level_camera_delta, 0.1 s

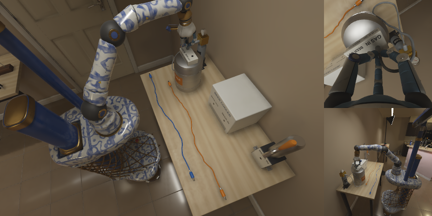R 76 624 745, 11 99 13, 64 -17 75, 5, tips 0 -8 145, 11 9 146, -8 7 146. Base. Camera 1760, -10 87 48, 99 11 0

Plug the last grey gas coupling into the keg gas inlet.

R502506503498500502495t500503500i493492497m506494497 B500500500
